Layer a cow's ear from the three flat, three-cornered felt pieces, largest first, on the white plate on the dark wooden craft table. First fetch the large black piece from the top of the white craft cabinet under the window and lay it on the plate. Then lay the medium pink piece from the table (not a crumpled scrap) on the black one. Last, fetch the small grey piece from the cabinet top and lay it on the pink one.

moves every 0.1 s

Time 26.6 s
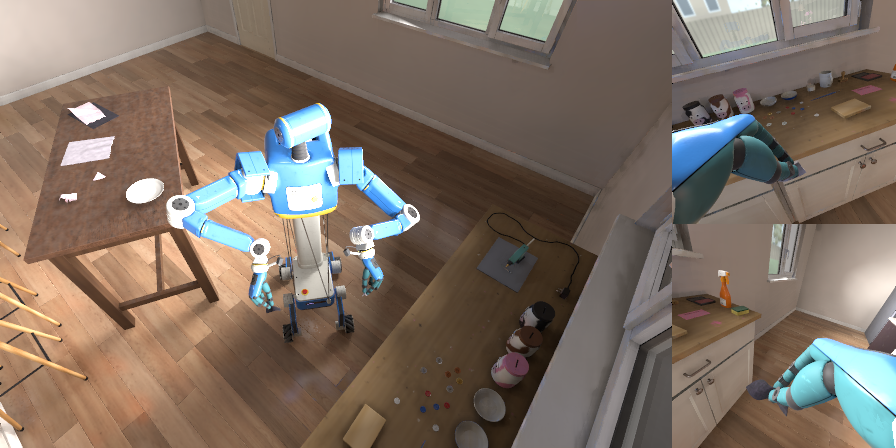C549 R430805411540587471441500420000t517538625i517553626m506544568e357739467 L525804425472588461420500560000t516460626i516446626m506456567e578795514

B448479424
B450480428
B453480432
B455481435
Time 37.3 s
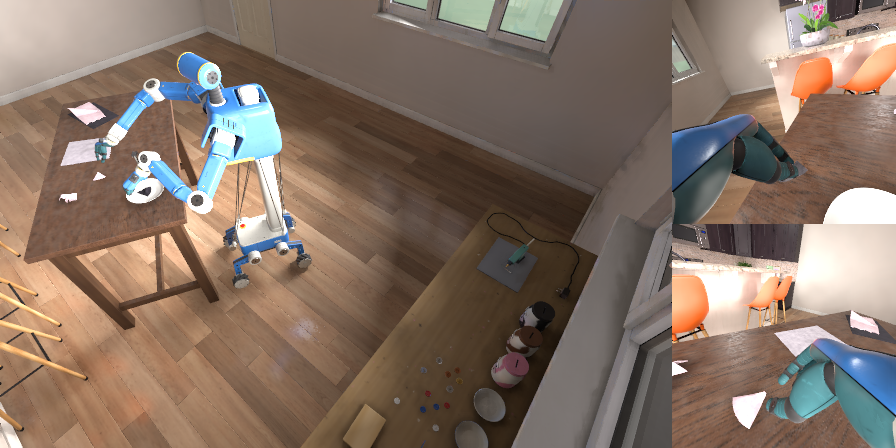C549 R158820639470583453415500553013t515527625i515567625m506543574e236754717 L242805559455588518538500593000t516460626i516446626m506456567e340795533

R490520480
R488526476500499499500
R489525478
R493524485
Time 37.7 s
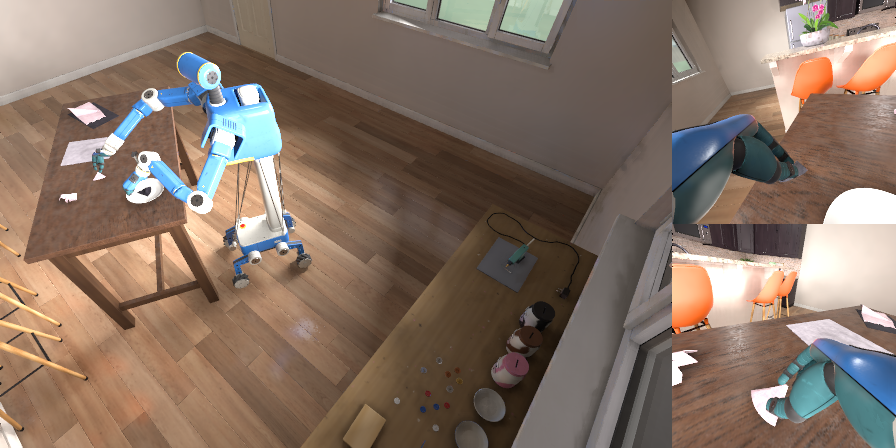C549 R153832629472583452414501552013t515527625i515567625m506543574e236762704 L242805559455588518538500593000t516460626i516446626m506456567e340795533

R497521492
R500512498
hold
hold
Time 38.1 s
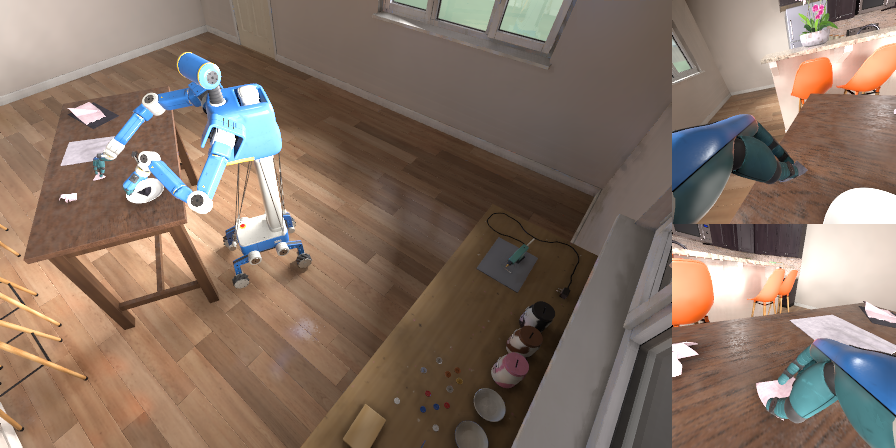C549 R153836628472583452415501552013t515527625i515567625m506543574e236767700 L242805559455588518538500593000t516460626i516446626m506456567e340795533

hold
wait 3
R500498501
hold
hold
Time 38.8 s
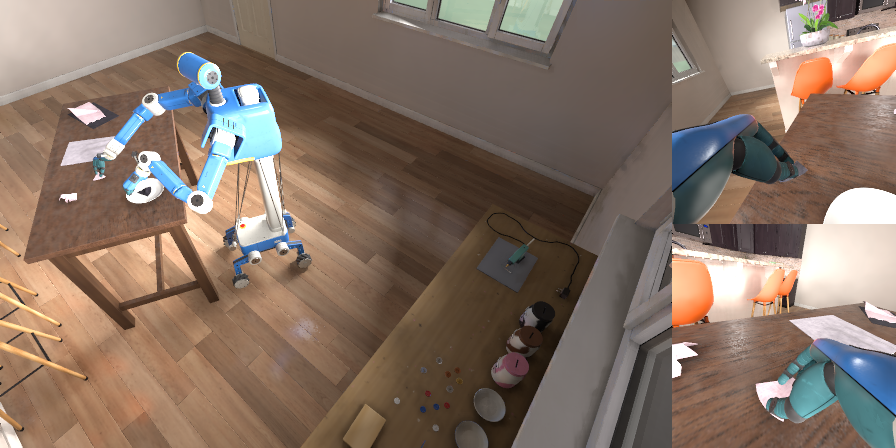C549 R152836628472583452415501552013t515527625i515567625m506543574e236767699 L242805559455588518538500593000t516460626i516446626m506456567e340795533

hold
R502499501
R502502501
R501504501
R501505501
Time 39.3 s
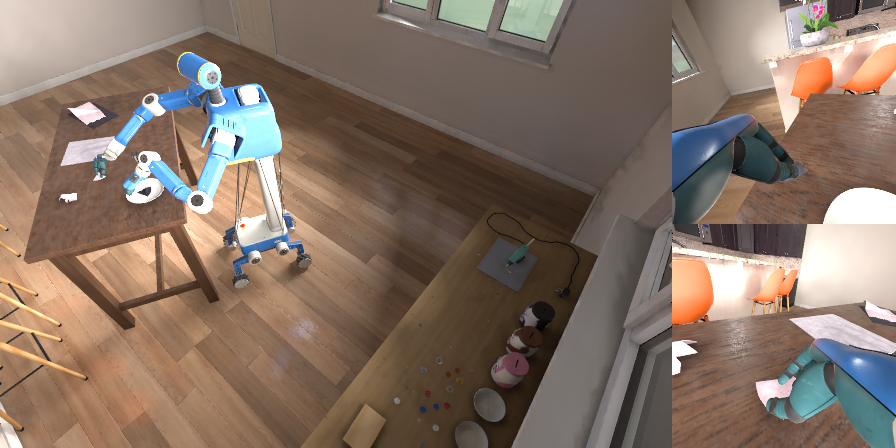C549 R153838628472583452415501552013t515527625i515567625m506543574e236767699 L242805559455588518538500593000t516460626i516446626m506456567e340795533

R501504501
R501504501
R501498501
hold
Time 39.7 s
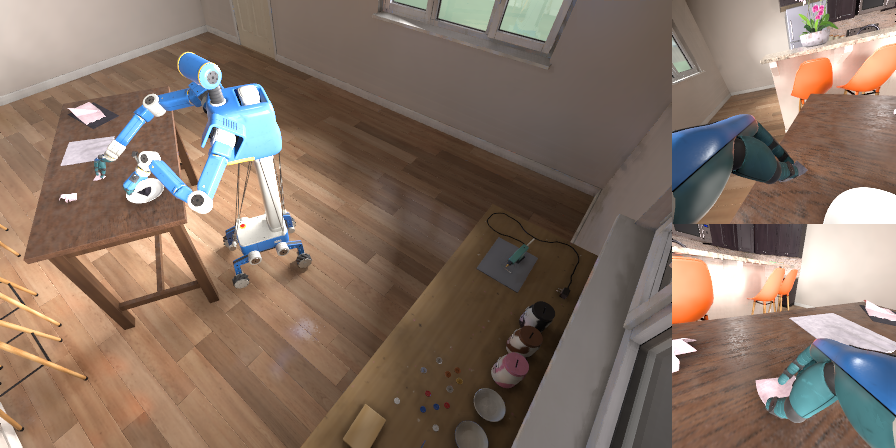C549 R153838628472583452415501552013t515527625i515567625m506543574e237768699 L242804559455587518538500593000t516460626i516446626m506456567e340795533

hold
hold
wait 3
R501500501
R501501501t500506500i500495500
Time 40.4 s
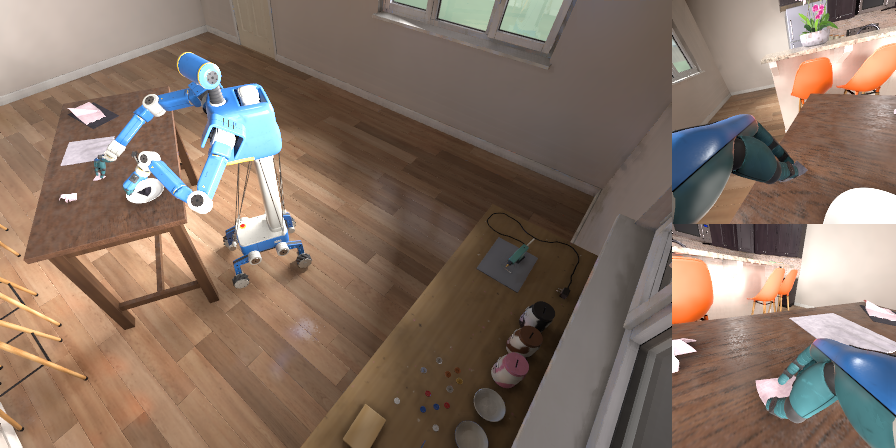C549 R153839628472583452415501552013t515527625i515567625m506543574e237768699 L242805559455588518538500593000t516460626i516446626m506456567e340795533

R501502501
R501503501t500507500i500495500
R500503501t499506500i500494500
Rt499506499
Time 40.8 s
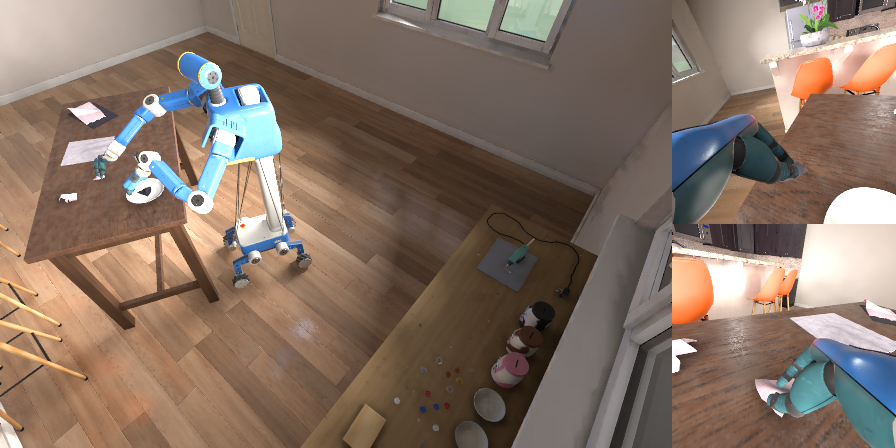C549 R153839628471583452415500552004t516533625i516560626m506543574e237768699 L243804559455587518538500593000t516460626i516446626m506456567e340795533

R500504501t499507499i501494500
Rt499506500i501493500
Rt499505500i501493500
Rt499505500i501492499
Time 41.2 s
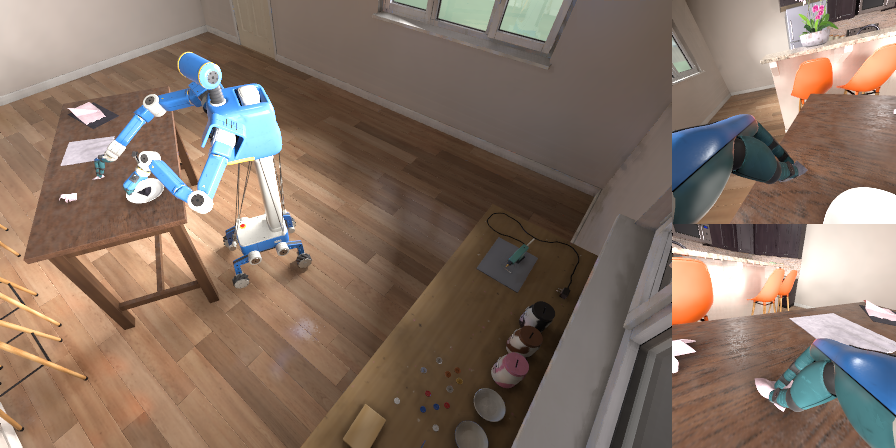C549 R153839628471583452415500552000t517539625i516555627m506543574e237769699 L243804559455587518538500593000t516460626i516446626m506456567e340795533

Rt499507499i501491497
Ri500496499
Rt499512496i502486496m500500499
Rt501521491i505476490m500500497
R500503501t502529486i506468485
Rm500500497
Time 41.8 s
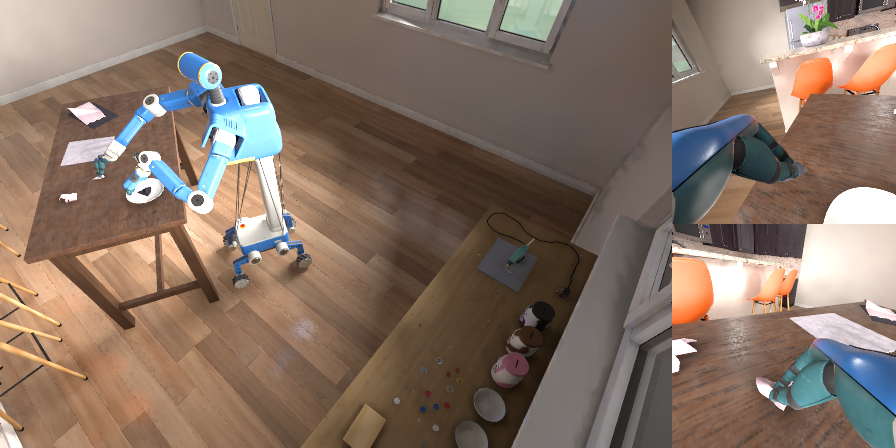C549 R153839628471583452415501552000t517540625i516553626m506543572e237769699 L243804559455587518538500593000t516460626i516446626m506456567e340795533

Rm500500497
Rm500500497
R501503500m500500497
Rm500500497
R501501500t501527488i505473487m500500497
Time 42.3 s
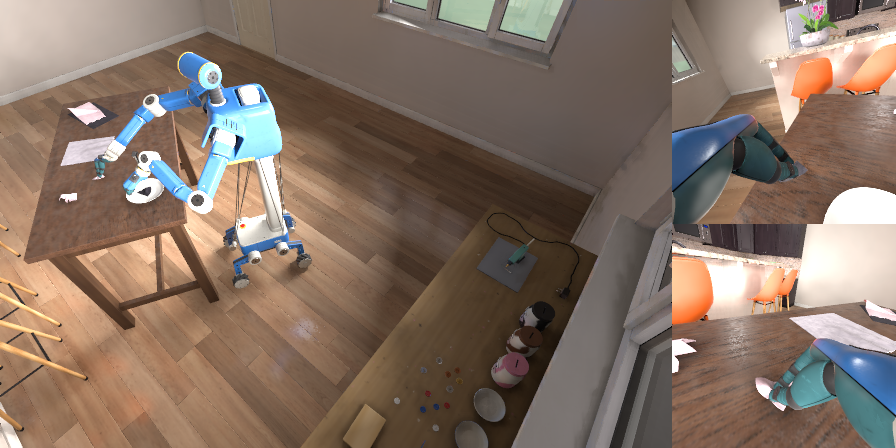C549 R153839628471583452415501552000t517539625i517552626m506543567e237768699 L243804559455587518538500593000t516460626i516446626m506456567e340795533

R501490500t501522491i504478491m500500497
R501476500t500519493i503482493m500500497
R501464500t499514495i502487495m500501498
R506463500500499500500t499509497i501492497
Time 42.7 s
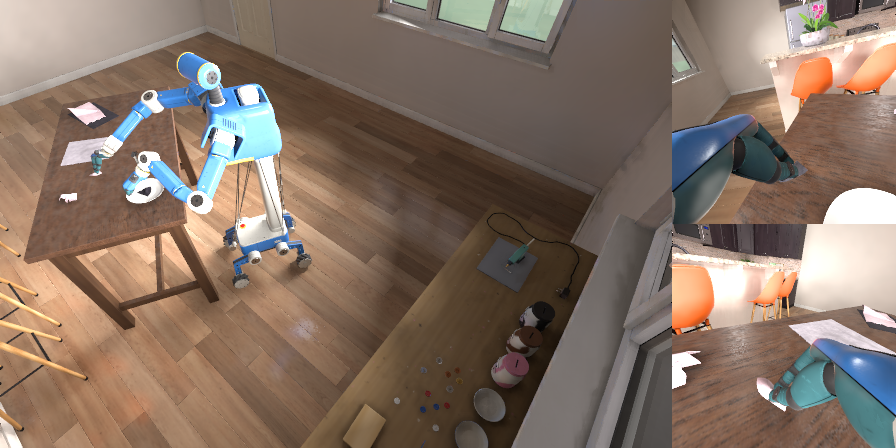C549 R153829628472583452415501552000t517538626i516552626m506544563e236763701 L242805559455588518538500593000t516460626i516446626m506456567e340795533

R518468498500494500500t499508498i501493498m500501501
R529477496501489500500m500500502
R538486493502485500500m500500503
R543494491502483499500m500499503
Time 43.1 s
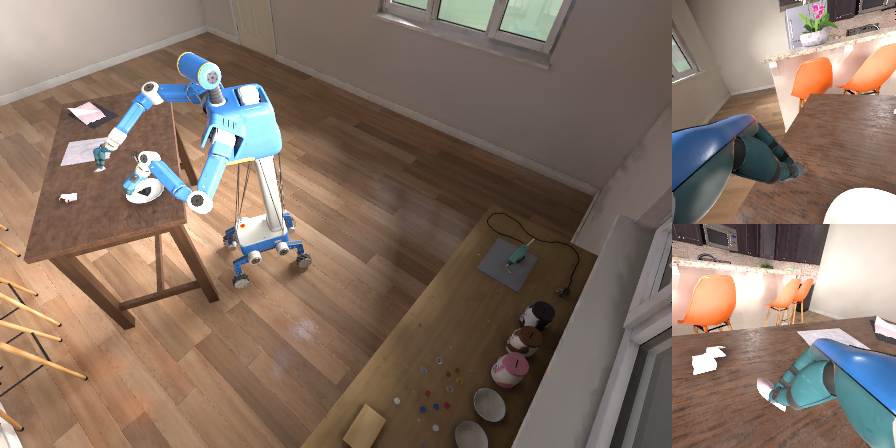C549 R166820625480584450407499537000t517538626i516553626m506544566e236756710 L242805559455588518538500593000t516460626i516446626m506456567e340795533

R546497491501482499500t499509497
R547498491501482500500i501492497m500500501
R546498491502482500500t499510497i501491497
R547498490502482499500t499509497i501492497
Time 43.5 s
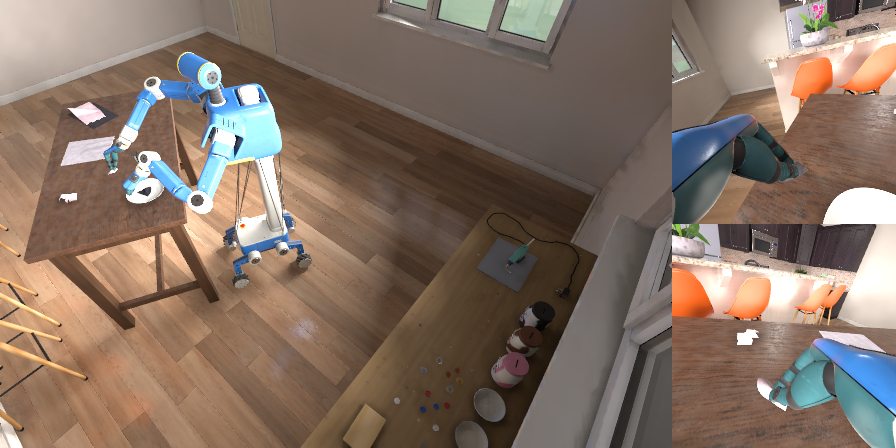C549 R186820621493585448401499511000t517539625i516554626m506544567e237753719 L242805559455588518538500593000t516460626i516446626m506456567e340795533

R547497489502482499500i502491497
R547497490502482499500t499509497i502490497m500500499
R547497490501481500500i502491497e502492506
R546497490501482500500i501490497e501490502
